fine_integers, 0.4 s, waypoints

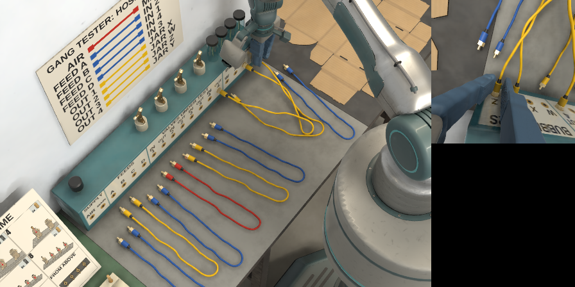R 604 -249 62, 0 7 -100, 0 100 7, 16. Camera -46 659 1502, 34 -37 -87, -77 -64 -3
60407,-24859,6165,65,31354,1111,1583

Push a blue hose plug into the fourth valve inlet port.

58990,-16929,8165,-917,31404,2112,2082
